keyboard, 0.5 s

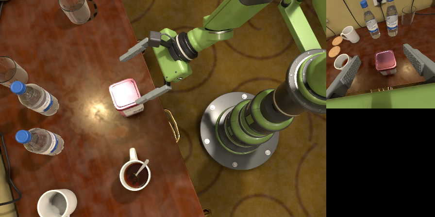R -78 723 227, -79 54 -30, -35 0 93, 104. Camera 935, -1 98 21, 100 1 0

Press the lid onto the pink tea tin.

> d2 r3
